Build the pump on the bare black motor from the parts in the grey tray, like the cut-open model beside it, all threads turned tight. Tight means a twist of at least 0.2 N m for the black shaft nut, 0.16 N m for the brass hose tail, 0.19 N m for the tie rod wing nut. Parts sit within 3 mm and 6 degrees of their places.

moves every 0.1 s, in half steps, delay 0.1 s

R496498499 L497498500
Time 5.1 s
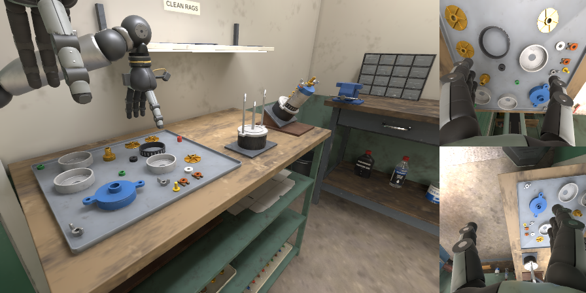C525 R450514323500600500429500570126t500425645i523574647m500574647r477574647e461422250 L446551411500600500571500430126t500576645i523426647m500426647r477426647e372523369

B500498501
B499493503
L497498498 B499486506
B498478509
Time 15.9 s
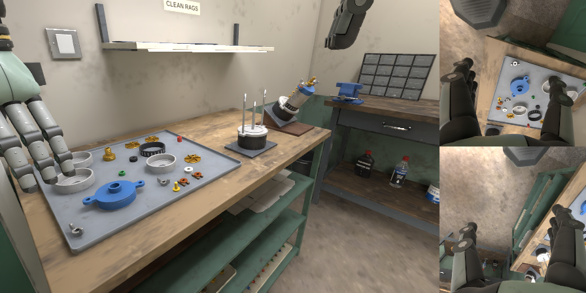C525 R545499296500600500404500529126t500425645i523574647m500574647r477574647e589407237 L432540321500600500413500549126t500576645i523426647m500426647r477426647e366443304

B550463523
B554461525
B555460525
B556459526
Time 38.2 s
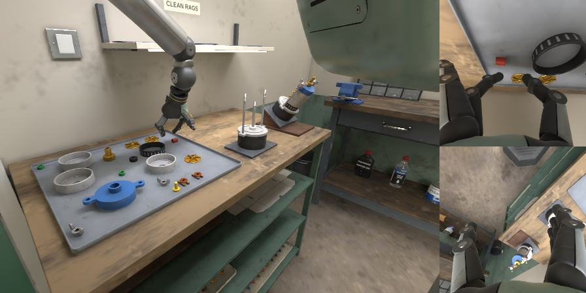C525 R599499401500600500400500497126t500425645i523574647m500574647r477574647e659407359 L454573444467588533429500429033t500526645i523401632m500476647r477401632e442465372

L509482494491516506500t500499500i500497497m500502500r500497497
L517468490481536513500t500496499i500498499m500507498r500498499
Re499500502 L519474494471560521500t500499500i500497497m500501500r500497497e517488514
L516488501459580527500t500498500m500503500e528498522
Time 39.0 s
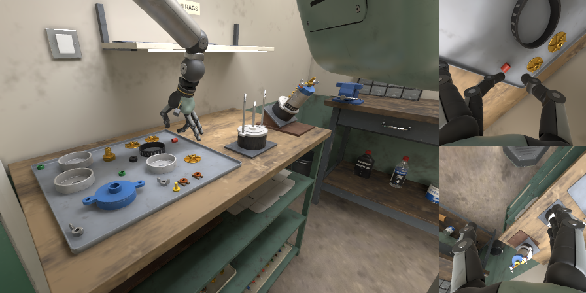C525 R599499402500600500400500497126t500425645i523574647m500574647r477574647e659407359 L460569445464590523409460514029t500524645i523398629m500478647r477398629e450462378

Re499500502 L514496505453592526500e543504525
Re498502503 L514496505452590523500e546506525
Re497502505 L514498505448590522500e547512523
L514498508449590521500
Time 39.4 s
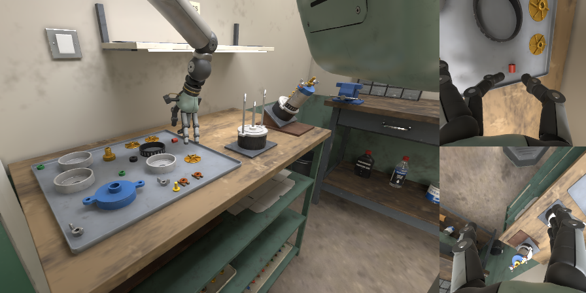C525 R599499401500600500400500497126t500425645i523574647m500574647r477574647e659407359 L462569446460590516451465580029t500524645i523398629m500478647r477398629e458462382

L514502505450588519500
L511504505453584518500e553514522
L501516506464564514500e539532515
L491528503477540508500e524538507
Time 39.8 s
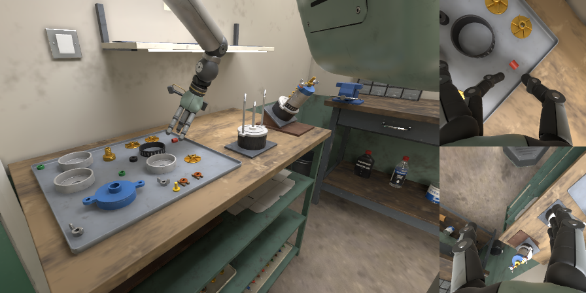C525 R599499401500600500400500497126t500425645i523574647m500574647r477574647e659407359 L465570448455589510514496599029t500524645i523398629m500478647r477398629e468463387

L490520500489518505500
L494508498
hold
hold
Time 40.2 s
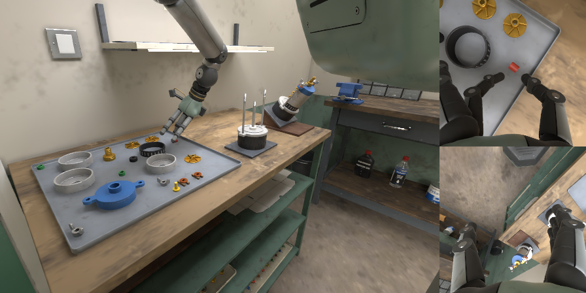C525 R599499401500600500400500497126t500425645i523574647m500574647r477574647e659407359 L463574448454588509526504597029t500524645i523398629m500478647r477398629e471468388

L502494490507492490500m500499500
L505492482514482480500
L506488470519470469500
L509486462525464461500
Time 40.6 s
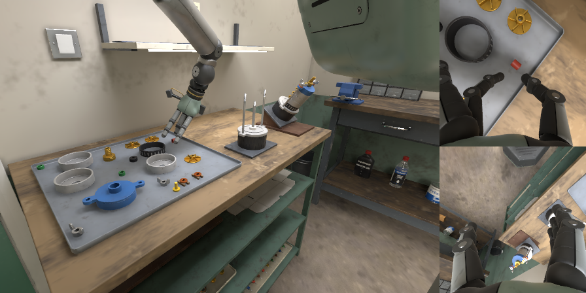C525 R599499402500600500400500497126t500425645i523574647m500574647r477574647e659407359 L464573446462592511517495598030t500524645i523398629m500477647r477398629e465466385

L509484460528460456500
L510484461528458456500
L509484462527460458500
L511486464527460458500
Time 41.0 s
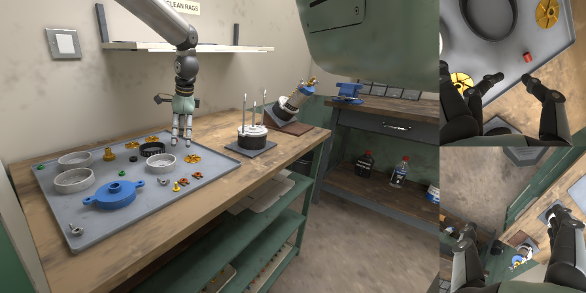C525 R599499401500600500400500497126t500425645i523574647m500574647r477574647e659407359 L467570438487596523481475595030t500524645i523398629m500477647r477398629e441464372

L508490467525460457500
L503492471523462453500
L493496478522462452500
L486500488517464451500
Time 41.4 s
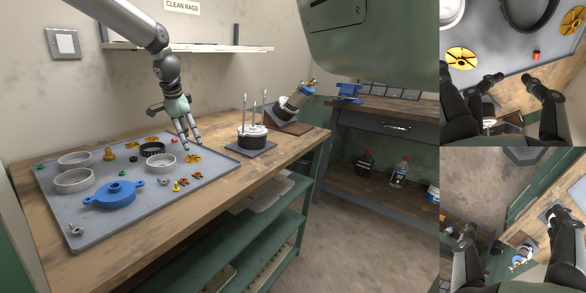C525 R599499401500600500400500497126t500425645i523574647m500574647r477574647e659407359 L468568432510591540445471579030t500524645i523398629m500477647r477398629e424467352

L471506507507472451500
L456514525500482454500e492510480
L449518538494490459500
L449518542491496467500
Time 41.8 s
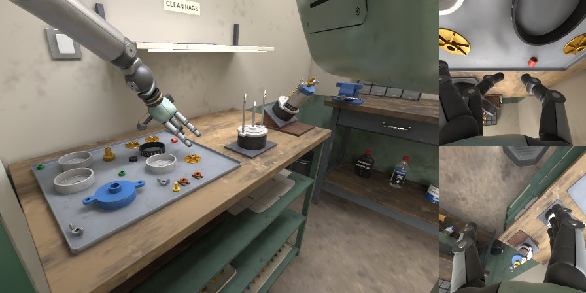C525 R599499401500600500400500497126t500425645i523574647m500574647r477574647e659407359 L460570435532582547424492565030t500524645i523398629m500477647r477398629e417470340

L454516538491498472500
L458514532491498474500
L476506517496500485500
L495500504
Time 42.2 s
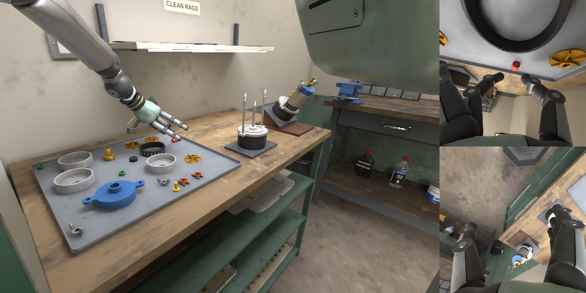C525 R599499402500600500400500497126t500425645i523574647m500574647r477574647e659407359 L451574444548577542424513564030t500524645i523398629m500477647r477398629e422475347

L502498497500500500500
hold
L503500500
L509510509500502500500
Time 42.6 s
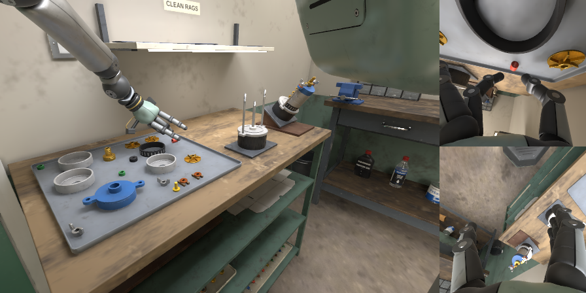C525 R599499401500600500400500497126t500425645i523574647m500574647r477574647e659407359 L451574444549577541424513564030t500524645i523398629m500477647r477398629e422476348

L516522516500506500500
L522530518
L523530516502502501500
L518522513
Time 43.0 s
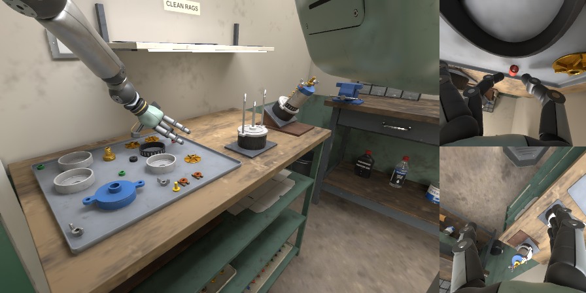C525 R599499402500600500400500497126t500425645i523574647m500574647r477574647e659407359 L454579447550577540426514566030t500524645i523398629m500477647r477398629e426479353

L511512508
L507504500
Lt500501500
hold
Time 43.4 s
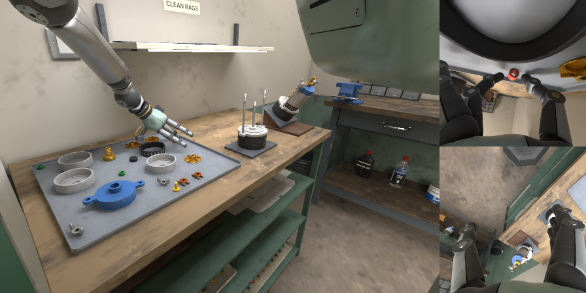C525 R599499401500600500400500497126t500425645i523574647m500574647r477574647e659407359 L456582449550577541426513566030t500524645i523398629m500477647r477398629e429482355

hold
L502498497t500496500m500504500
L502496497t500492500m500507500
Lt500489500m500510500
Lt500498499m500502499
Lt500495498i500502502m500508497r500502502
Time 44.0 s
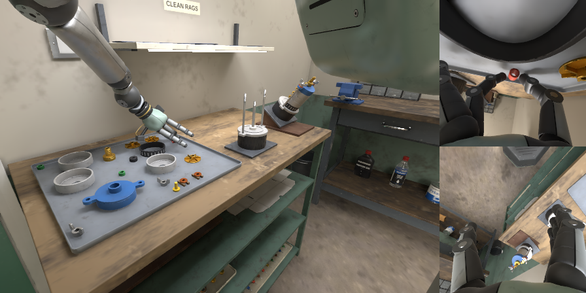C525 R599499401500600500400500497126t500425645i523574647m500574647r477574647e659407359 L456582449550577540426513566019t500519645i523398629m500482647r477398629e428482355

Lt500499500i500499500m500502500r500499500
Lt500496501m500503501
Lt500501501m500498501
Lt500499499i500502502m500503498r500502502
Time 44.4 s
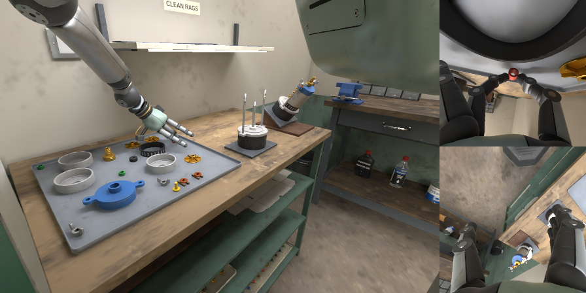C525 R599499401500600500400500497126t500425645i523574647m500574647r477574647e659407359 L456582449550577540426513566012t500516645i523397629m500486646r477397629e428481355

Li500503502r500503502
Lt500496499i500504503m500506499r500504503
Lm500504499
Li500506505r500506505
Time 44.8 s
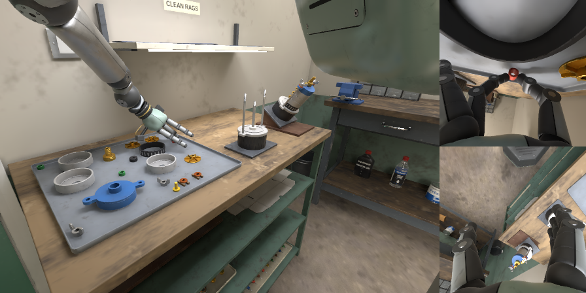C525 R599499401500600500400500497126t500425645i523574647m500574647r477574647e659407359 L456582449550577540426513566011t500516644i523401632m500487645r477401632e428481355

Li500506505m500504499r500506505
hold
Li500501501r500501501
hold
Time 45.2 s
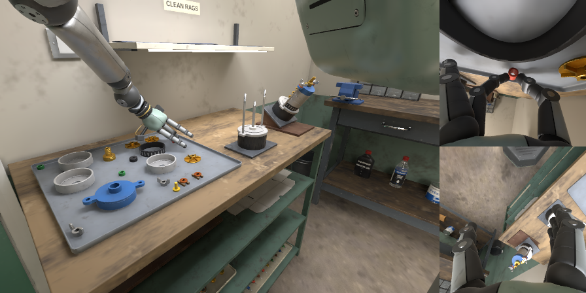C525 R599499401500600500400500497126t500425645i523574647m500574647r477574647e659407359 L456582449550577540426513566010t500515645i523407637m500487646r477407637e428481355

L500496497
L494486491i500498499r500498499
L492474480498500499500t500497499m500505498
L503462458495494494500t500497499m500504499
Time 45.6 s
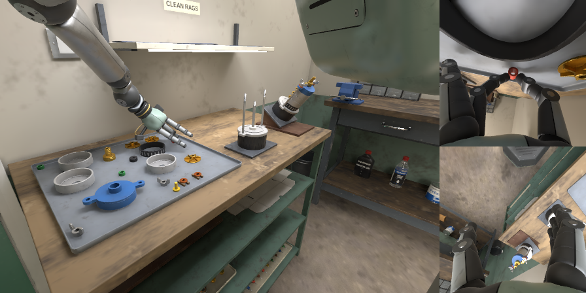C525 R599499401500600500400500497126t500425645i523574647m500574647r477574647e659407359 L455581449550577540426513566007t500514645i523406636m500489646r477406636e428481354

L513454436489488488500t500497499i500500499m500504499r500500499
L518454425488486486500t500501501i500491492m500497502r500491492
L516470450492492490500t500500501i500491492m500498501r500491492
L507490483t500502501m500496502
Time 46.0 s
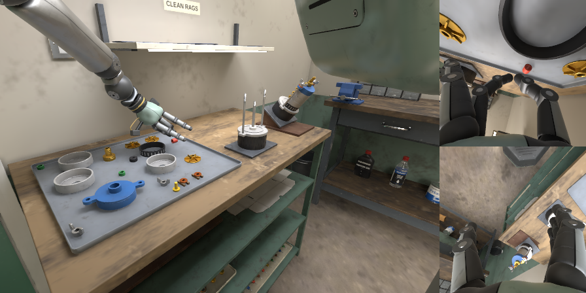C525 R599499401500600500400500497126t500425645i523574647m500574647r477574647e659407359 L456572437552576539423522559001t500511644i523407637m500493645r477407637e419475342

Lt500499500m500501500
L502500501500500500500t500501500m500497501
L499500504502500504500t500505500m500494500
L496502509504502508500t500508500m500491500
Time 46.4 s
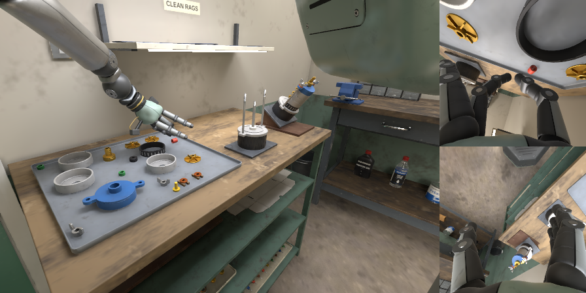C525 R599499402500600500400500497126t500425645i523574647m500574647r477574647e659407359 L457571435553575539423525559004t500512645i523402634m500490646r477402634e418475341

L492508521506504512500t500510500m500490500
L488516531507506517500
L489518536506506519500
L489520536507506517500
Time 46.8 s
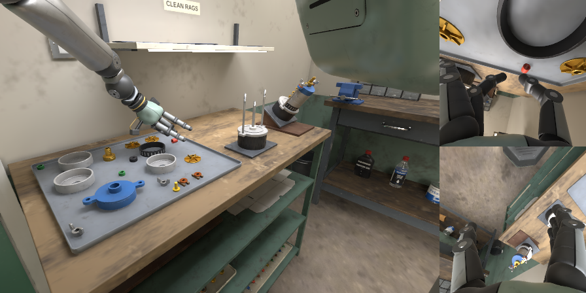C525 R599499401500600500400500497126t500425645i523574647m500574647r477574647e659407359 L455574439548578540423515562023t500521645i523402634m500480646r477402634e420475344

L497520529505504513500
L505522521504502508500
L510520514
L510518510
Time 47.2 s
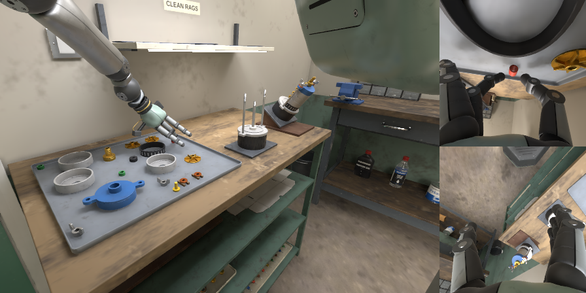C525 R599499402500600500400500497126t500425645i523574647m500574647r477574647e659407359 L454579447541581542424506564027t500523645i523402634m500479646r477402634e425478351

L510512507
L509508504
L504504501
hold
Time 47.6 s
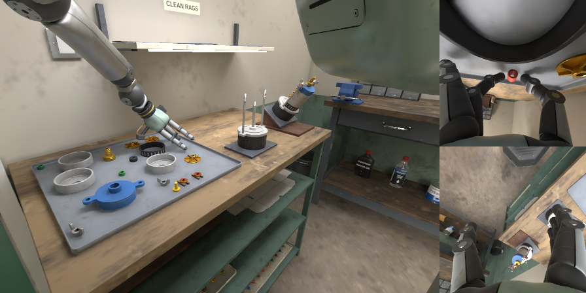C525 R599499401500600500400500497126t500425645i523574647m500574647r477574647e659407359 L456582449541581542424505564026t500523645i523402634m500479646r477402634e427480353

hold
Lt500501501
hold
Lt500497500m500504500
L502500494t500494500m500507500
L503500492t500490500m500510500
Lt500497499m500503499
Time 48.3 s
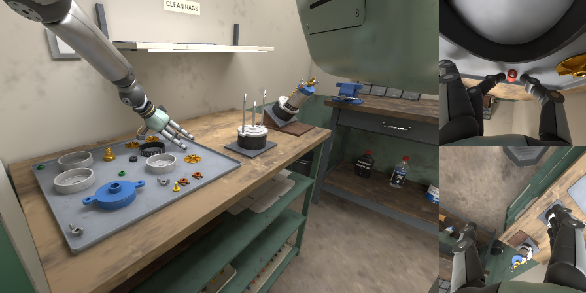C525 R599499401500600500400500497126t500425645i523574647m500574647r477574647e659407359 L455582449541581543424505564023t500521645i523402634m500481646r477402634e427480353

Lt500494498i500498499m500507497r500498499
Lt500494498i500502501m500507497r500502501
R502498497 Li500504503r500504503
Li500506504r500506504
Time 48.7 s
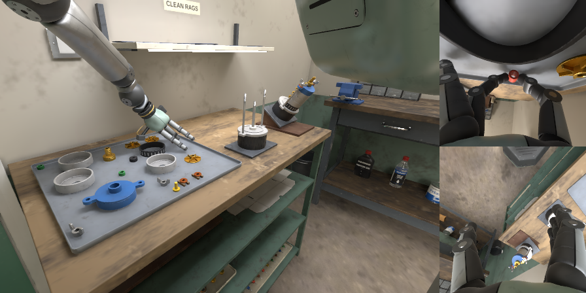C525 R599499401500600500400500497126t500425645i523574647m500574647r477574647e659407359 L456582448541581543424505564013t500518644i523402633m500486645r477402633e427480353

L502500497i500507505r500507505
L502498497i500507504r500507504
L502496497i500507504r500507504
L502494497i500506503m500505499r500506503
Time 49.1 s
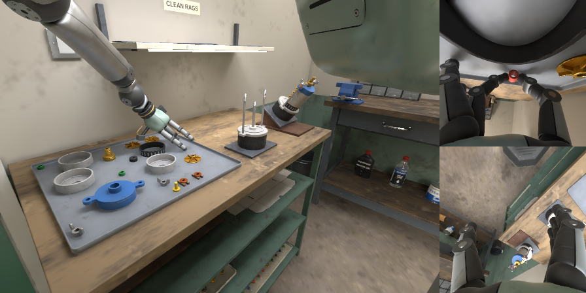C525 R599499401500600500400500497126t500425645i523574647m500574647r477574647e659407359 L456582448541581543424505564013t500517645i523410639m500487646r477410639e427480353

L501490496t500497499m500502499
L496480492i500499500m500503499r500499500
L491472484498498499500i500497498r500497498
L498464464492486494500i500496498r500496498
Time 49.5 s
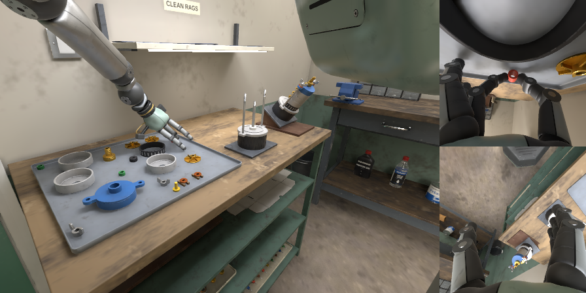C525 R599499401500600500400500497126t500425645i523574647m500574647r477574647e659407359 L455581447541581542424505564013t500516645i523415641m500485646r477415641e426479352

L507458444482472490500i500497498r500497498
L516454431478466487500
L522456430475464487500
L530464433470466491500
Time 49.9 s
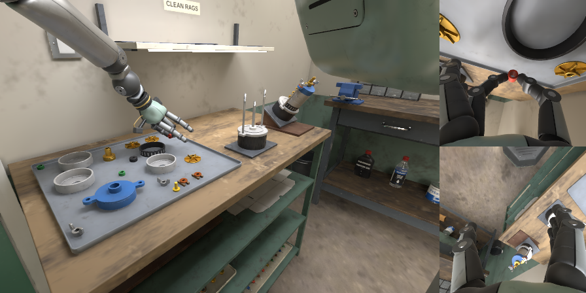C525 R599499401500600500400500497126t500425645i523574647m500574647r477574647e659407359 L456572437539583540414517549013t500516645i523411639m500485646r477411639e419474342

L542474437463468494500t500497499m500505498e496478495
L556488444458472500500i500501501m500506498r500501501
L566498451452478506500t500496499i500503502m500507498r500503502
L571508457450484509500i500505503r500505503
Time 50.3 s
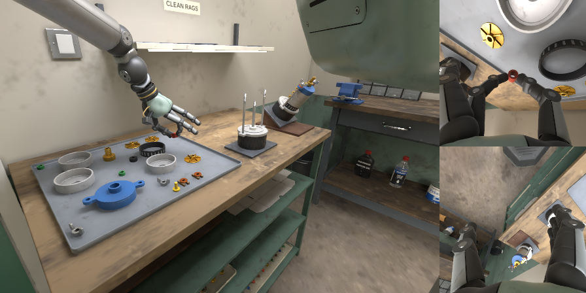C525 R599498401500600500400500497126t500425645i523574647m500574647r477574647e659407359 L464567423534590527407529520013t500516645i523410639m500486646r477410639e417470339

L572512463449486511500i500505503r500505503
L574512464449486511500t500495499i500504502m500507498r500504502
L575512462449486513500t500495498i500503502r500503502
L574514461450488512500t500496499i500501501m500505499r500501501e590504602
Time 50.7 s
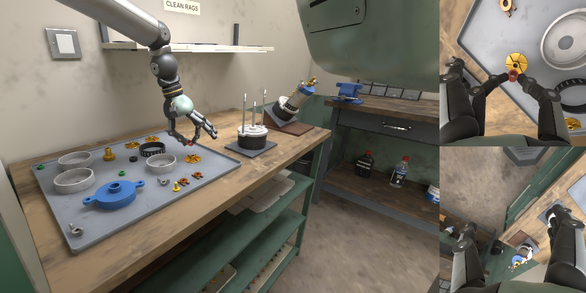C525 R599499401500600500400500497126t500425645i523574647m500574647r477574647e659407359 L479570414526596495403526498013t500516645i523415642m500486646r477415642e428471357

L574516461449488511500t500497499i500499499m500504499r500499499e601496593
L572516463450486512500i500496498r500496498e612498591
L570518463450486512500i500495497r500495497e624506581
L548524480465490508500i500495497r500495497e605510559
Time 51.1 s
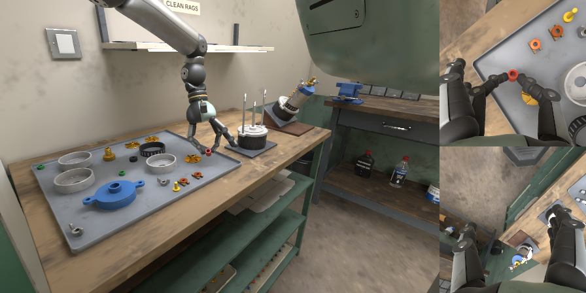C525 R599499401500600500400500497126t500425645i523574647m500574647r477574647e659407359 L495574404520590461403513481013t500516645i523415642m500486647r477415642e448472376

L519534497482496505500m500505498e578518535
L500532503494498501500e547516520
L497524500498500499500e527518507
L497512498e515514503
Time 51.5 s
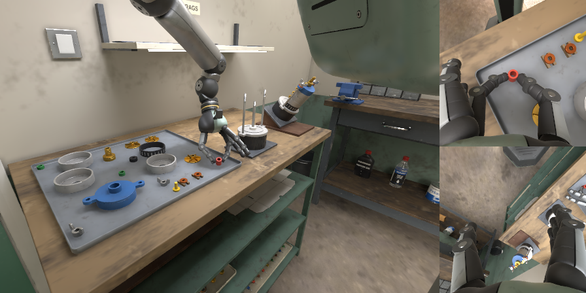C525 R599499401500600500400500497126t500425645i523574647m500574647r477574647e659407358 L501580402518583447403505474013t500516645i523411639m500486646r477411639e465474385

hold
L501500498
hold
hold
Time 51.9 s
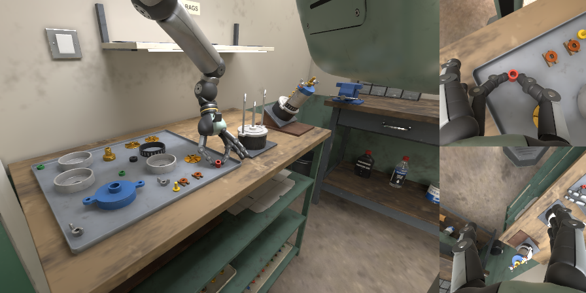C525 R599499401500600500400500497126t500425645i523574647m500574647r477574647e659407359 L501582403519583447403505474013t500516645i523410639m500486646r477410639e466476385

L500500497
L500502497
L500502497
hold
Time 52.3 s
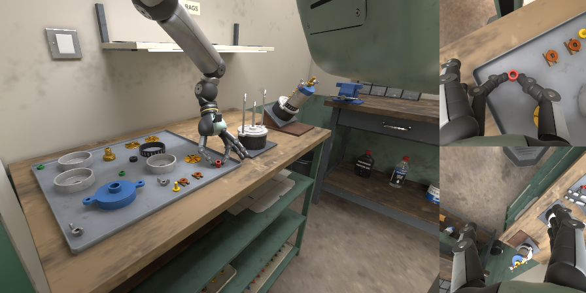C525 R599499401500600500400500497126t500425645i523574647m500574647r477574647e659407359 L501582403518583447403505475013t500516645i523410639m500486646r477410639e467476385

hold
Li500499499r500499499
Lt500499499i500499500m500502499r500499500
Lt500501500i500500501m500499500r500500501
Li500501500r500501500
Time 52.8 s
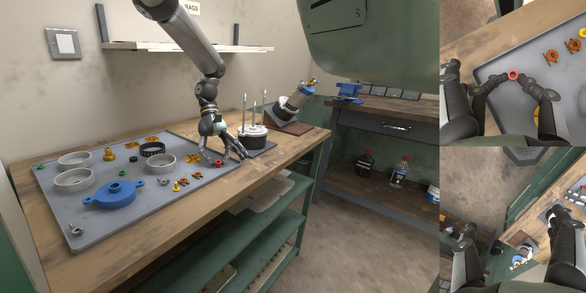C525 R599499401500600500400500497126t500425645i523574647m500574647r477574647e659407359 L501582403518583447403505475013t500516645i523410638m500485646r477410638e467476385

Lt500501500m500499500
Lt500502500m500499500
Lt500503500i500503501m500498500r500503501
Lt500506500i500494496m500495500r500494496
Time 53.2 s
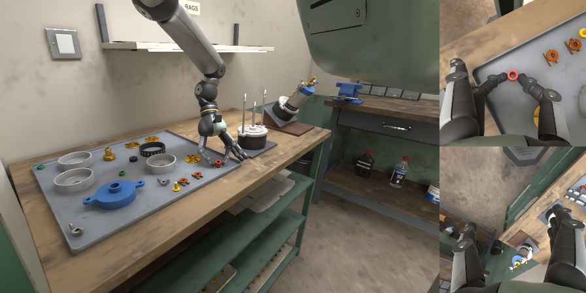C525 R599499401500600500400500497126t500425645i523574647m500574647r477574647e659407359 L501583403518583447403505475016t500517645i523414642m500484647r477414642e467476385

Lt500507500i500490493m500493500r500490493
Li500488492r500488492
Li500485488r500485488
Li500489491r500489491
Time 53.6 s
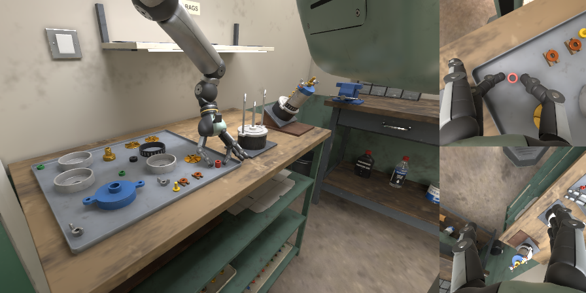C525 R599499401500600500400500497126t500425645i523574647m500574647r477574647e659407359 L501583403518583447403505475028t500523645i523410639m500478647r477410639e467476385

Li500492493r500492493
Li500494495r500494495
Li500494495r500494495
hold
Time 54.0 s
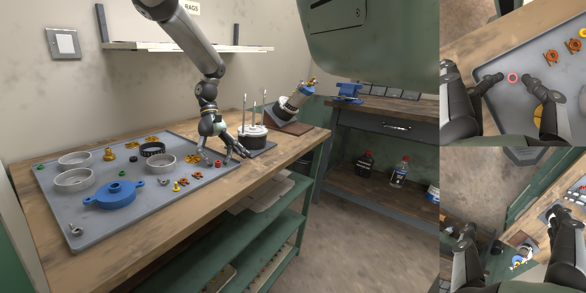C525 R599499401500600500400500497126t500425645i523574647m500574647r477574647e659407359 L501583403518583447403505475031t500525645i523403634m500477647r477403634e467476385

Li500497497r500497497
hold
hold
Li500497497r500497497
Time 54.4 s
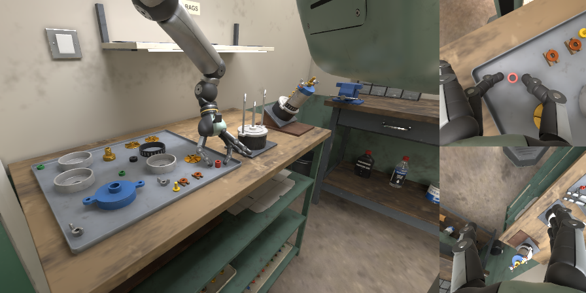C525 R599499401500600500400500497126t500425645i523574647m500574647r477574647e659407359 L501583403518583447403505475031t500525645i523399631m500477647r477399631e467476385

hold
hold
L498498496
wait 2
L502498494511500505500i500498498m500501500r500498498
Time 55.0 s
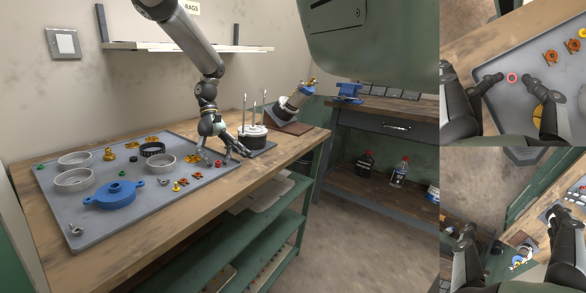C525 R599499401500600500400500497126t500425645i523574647m500574647r477574647e659407359 L500583403518583447403505475031t500525645i523400631m500477647r477400631e466476385

L502496494525500510500t500498499m500503499
L500492493534498511500t500495499i500501501m500508498r500501501
L502490494538498512500t500495499i500504503m500508498r500504503
L505492493540498513500t500500501i500496496m500498501r500496496
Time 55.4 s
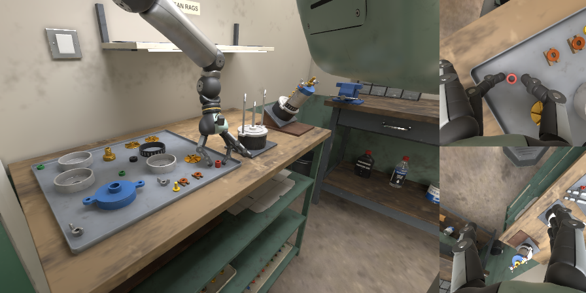C525 R599499401500600500400500497126t500425645i523574647m500574647r477574647e659407359 L500582402512592464403503475025t500523644i523401632m500481645r477401632e456473381

L505494493540498516500t500502501i500496496r500496496
L503492495540500516500e476482486
L503492495537500514500
L503496495524500507500
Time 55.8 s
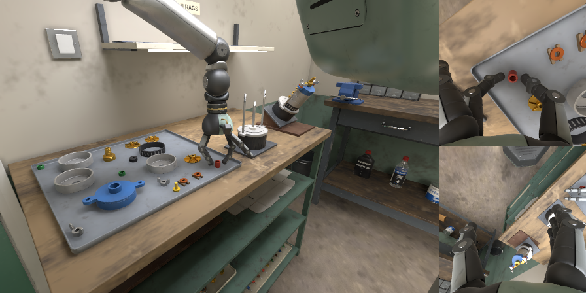C525 R599499401500600500400500497126t500425645i523574647m500574647r477574647e659407359 L501581402502600493403500474028t500523645i523398629m500478647r477398629e447469376

L500498497
hold
hold
hold
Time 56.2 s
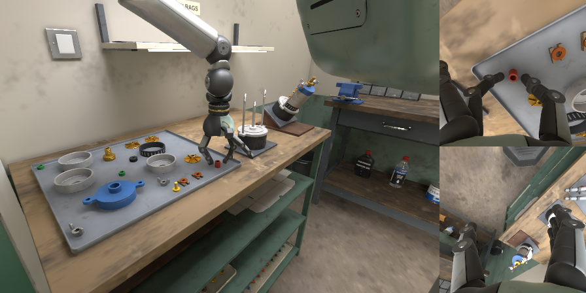C525 R599499401500600500400500497126t500425645i523574647m500574647r477574647e659407359 L501581402500600500403500474029t500524645i523398629m500478647r477398629e445468375

hold
L500504497
L500510497
hold
hold
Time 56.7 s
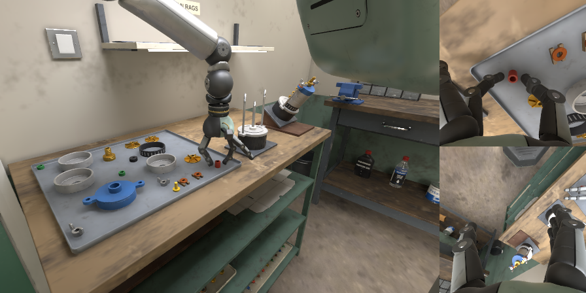C525 R599499401500600500400500497126t500425645i523574647m500574647r477574647e659407359 L501582402500600500403500474029t500524645i523398629m500478647r477398629e446469375

hold
Lt500498500m500502500
Lt500495500m500506500
Lt500491500m500509500
hold
Lt500496499i500501501m500506498r500501501
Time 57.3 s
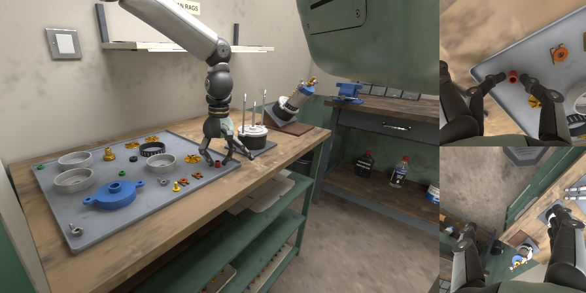C525 R599499401500600500400500497126t500425645i523574647m500574647r477574647e659407359 L501582402500600500403500474021t500520645i523398629m500482647r477398629e446469375

Lt500499500i500499500m500501500r500499500
Lt500497499i500501501m500506498r500501501
Lt500494498i500505504m500510497r500505504
Lt500491497i500508506m500514495r500508506
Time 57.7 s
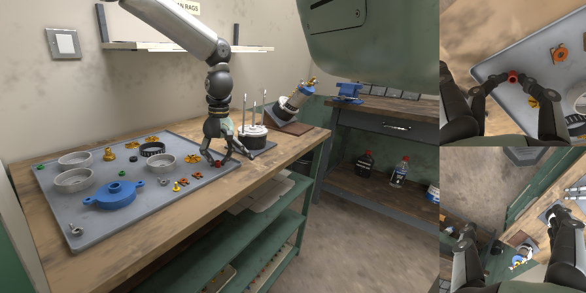C525 R599499401500600500400500497126t500425645i523574647m500574647r477574647e659407359 L501582402500600500403500474015t500517645i523397629m500485647r477397629e446469375

Li500507506r500507505
Lt500491497i500504503r500504503
Li500503502r500502502
hold
